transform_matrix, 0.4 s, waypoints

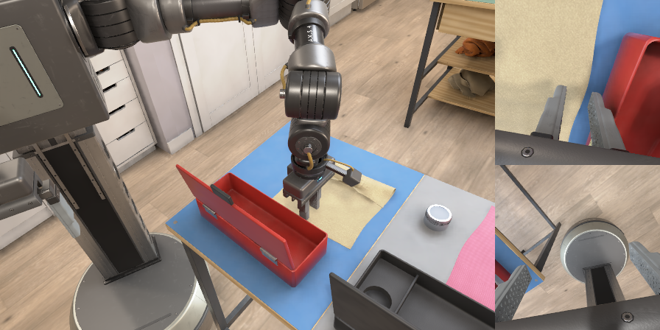R 455 37 1077, 0 0 -100, 0 -100 0, 110. L 426 501 851, -1 2 -100, 37 -93 -2, 26. Base. Camera 846 236 1444, -70 23 -67, 41 91 -11
right matrix: 1.000 0.000 0.000 0.455 0.000 -1.000 -0.001 0.037 0.000 0.001 -1.000 1.077; gripper: 0.110
left matrix: 0.930 0.367 -0.008 0.426 0.367 -0.930 0.016 0.501 -0.002 -0.017 -1.000 0.851; gripper: 0.026
base: 0.000 0.000 0.000

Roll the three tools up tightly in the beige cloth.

left matrix: 0.931 0.366 -0.004 0.428 0.366 -0.931 0.003 0.496 -0.002 -0.004 -1.000 0.813
